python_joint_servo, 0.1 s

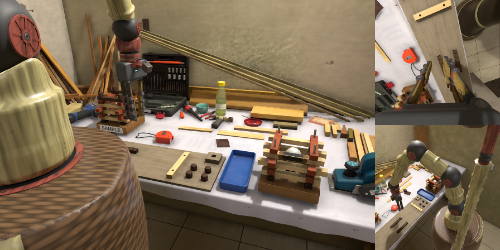R joints 7 17 34 99 0 29 -61, 540 -58 175, 1 0 -100, -82 58 -1, 33. Torso joints 414. Base. Camera -325 -288 503, 92 6 -40, 5 -100 -3
arm.servo_j([0.114, 0.301, 0.601, 1.731, -0.004, 0.498, -1.065])
arm.gripper.move(0.033)
torso.move(0.414)
base.move(0.000, 0.000, 0.000)

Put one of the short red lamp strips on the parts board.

arm.servo_j([0.209, 0.240, 0.583, 1.766, -0.004, 0.542, -1.030])
